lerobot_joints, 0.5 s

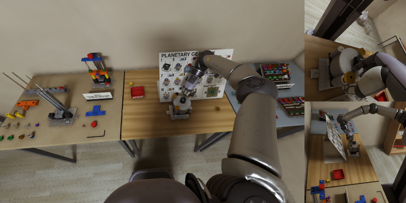R joints 98 37 53 53 145 93 50, 511 -232 129, 0 0 -100, -70 72 0, 18, tips 12 18 105, 13 61 106, 6 37 62, -8 34 55. Torso joints 809. Base. Camera 122 -7 669, 55 -4 -83, -7 -100 0
{"j1.pos": 97.9, "j2.pos": 36.8, "j3.pos": 53.5, "j4.pos": 52.5, "j5.pos": 144.8, "j6.pos": 92.6, "j7.pos": 50.2, "grip.pos": 22, "thumb_x.pos": 12.4, "thumb_y.pos": 18.1, "thumb_z.pos": 104.7, "index_x.pos": 12.5, "index_y.pos": 60.7, "index_z.pos": 105.6, "middle_x.pos": 5.6, "middle_y.pos": 36.9, "middle_z.pos": 62.3, "ring_x.pos": -8.2, "ring_y.pos": 33.9, "ring_z.pos": 55.1, "t1.pos": 808.5, "forward.pos": 0.0, "left.pos": 0.0, "turn_left.pos": 0.0}

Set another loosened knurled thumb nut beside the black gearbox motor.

{"j1.pos": 97.9, "j2.pos": 36.8, "j3.pos": 53.5, "j4.pos": 52.5, "j5.pos": 144.8, "j6.pos": 92.6, "j7.pos": 50.2, "grip.pos": 11, "thumb_x.pos": 12.4, "thumb_y.pos": 24.1, "thumb_z.pos": 104.7, "index_x.pos": 12.5, "index_y.pos": 54.7, "index_z.pos": 105.6, "middle_x.pos": 5.6, "middle_y.pos": 37.0, "middle_z.pos": 62.4, "ring_x.pos": -8.3, "ring_y.pos": 33.8, "ring_z.pos": 55.0, "t1.pos": 808.5, "forward.pos": 0.0, "left.pos": 0.0, "turn_left.pos": 0.0}
